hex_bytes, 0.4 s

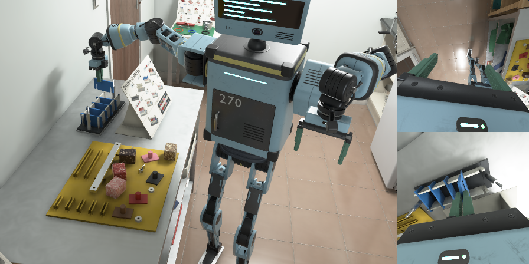R -444 940 1926, 0 100 1, 33 -1 94, 5. L 376 625 915, 0 100 0, -90 0 44, 110. Base. Camera 1130, 4 54 84, 100 -7 0

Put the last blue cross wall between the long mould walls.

800800800800800800FFF8008008008008008000002897D4902
